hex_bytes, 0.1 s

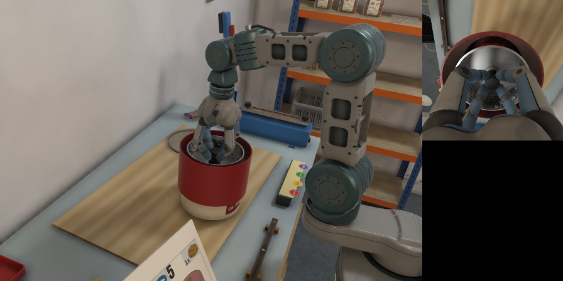R 55 519 865, 0 100 0, -53 0 85, 26, tips 0 -23 156, 22 0 157, 0 22 157, -23 0 157. Base. Camera 695, 4 49 87, 100 -9 0

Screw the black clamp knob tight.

8008008007FF7FEABDECF800800800800800800800800800800800800800800800
